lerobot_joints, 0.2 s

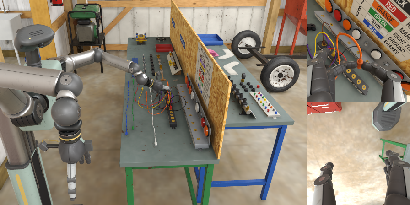R joints 6 143 -18 94 -77 52 -2, 340 -591 435, 0 0 -100, 0 100 0, 126, tips 0 -75 145, 23 74 147, 0 74 147, -23 74 147. L joints 83 61 -94 95 -36 -48 -119, 738 431 200, 78 32 -54, 56 -74 38, 7, tips 0 15 129, 23 -78 145, 0 -10 131, -23 -84 143. Torso joints 820. Base. Camera 537 -1236 1057, 5 87 -49, 100 -6 0
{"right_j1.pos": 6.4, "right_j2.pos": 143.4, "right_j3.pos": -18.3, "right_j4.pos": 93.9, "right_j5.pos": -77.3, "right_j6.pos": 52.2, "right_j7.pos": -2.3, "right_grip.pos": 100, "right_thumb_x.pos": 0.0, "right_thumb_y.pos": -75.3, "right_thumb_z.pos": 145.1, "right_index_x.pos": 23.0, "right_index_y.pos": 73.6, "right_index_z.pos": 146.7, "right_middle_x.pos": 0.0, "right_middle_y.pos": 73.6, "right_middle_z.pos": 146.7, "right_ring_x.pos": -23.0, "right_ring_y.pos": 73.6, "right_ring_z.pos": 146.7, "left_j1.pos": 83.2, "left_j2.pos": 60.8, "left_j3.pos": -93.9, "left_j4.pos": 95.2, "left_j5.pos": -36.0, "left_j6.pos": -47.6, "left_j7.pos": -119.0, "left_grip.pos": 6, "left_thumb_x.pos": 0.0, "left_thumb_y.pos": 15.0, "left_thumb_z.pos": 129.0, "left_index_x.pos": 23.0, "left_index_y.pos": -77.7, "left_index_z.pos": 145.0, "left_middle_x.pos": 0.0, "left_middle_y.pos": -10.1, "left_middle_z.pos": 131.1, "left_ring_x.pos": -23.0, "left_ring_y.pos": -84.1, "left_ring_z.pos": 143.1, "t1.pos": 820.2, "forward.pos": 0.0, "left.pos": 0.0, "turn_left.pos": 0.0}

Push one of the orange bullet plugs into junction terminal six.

{"right_j1.pos": 6.8, "right_j2.pos": 143.0, "right_j3.pos": -18.4, "right_j4.pos": 94.4, "right_j5.pos": -77.2, "right_j6.pos": 51.8, "right_j7.pos": -1.9, "right_grip.pos": 100, "right_thumb_x.pos": 0.0, "right_thumb_y.pos": -75.3, "right_thumb_z.pos": 145.1, "right_index_x.pos": 23.0, "right_index_y.pos": 73.6, "right_index_z.pos": 146.8, "right_middle_x.pos": 0.0, "right_middle_y.pos": 73.6, "right_middle_z.pos": 146.8, "right_ring_x.pos": -23.0, "right_ring_y.pos": 73.6, "right_ring_z.pos": 146.8, "left_j1.pos": 83.2, "left_j2.pos": 53.8, "left_j3.pos": -97.7, "left_j4.pos": 88.2, "left_j5.pos": -36.8, "left_j6.pos": -51.9, "left_j7.pos": -122.8, "left_grip.pos": 0, "left_thumb_x.pos": 0.0, "left_thumb_y.pos": -6.9, "left_thumb_z.pos": 112.0, "left_index_x.pos": 23.0, "left_index_y.pos": -77.7, "left_index_z.pos": 145.1, "left_middle_x.pos": 0.0, "left_middle_y.pos": 24.0, "left_middle_z.pos": 98.1, "left_ring_x.pos": -23.0, "left_ring_y.pos": -88.5, "left_ring_z.pos": 140.3, "t1.pos": 823.0, "forward.pos": 0.0, "left.pos": 0.0, "turn_left.pos": 0.0}
